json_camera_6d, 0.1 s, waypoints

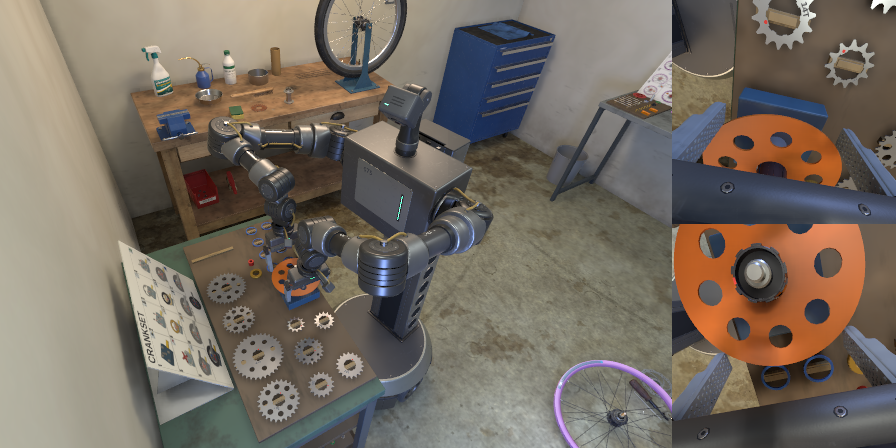R -158 121 1274, 4 82 57, -87 31 -39, 109. L -92 202 1192, -13 63 77, -86 31 -39, 109. Base. Camera 1905, 4 -73 -68
{"right": {"position": [-0.158, 0.121, 1.274], "rotation": [0.493, 0.481, -0.725, -0.869, 0.307, -0.387], "gripper": 0.109}, "left": {"position": [-0.092, 0.202, 1.192], "rotation": [0.486, 0.716, -0.502, -0.865, 0.310, -0.395], "gripper": 0.109}, "base": [0.000, 0.000, 0.000]}

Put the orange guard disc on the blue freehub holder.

{"right": {"position": [-0.161, 0.117, 1.278], "rotation": [0.496, 0.464, -0.734, -0.867, 0.310, -0.390], "gripper": 0.109}, "left": {"position": [-0.090, 0.205, 1.188], "rotation": [0.483, 0.724, -0.493, -0.866, 0.310, -0.393], "gripper": 0.109}, "base": [0.000, 0.000, 0.000]}
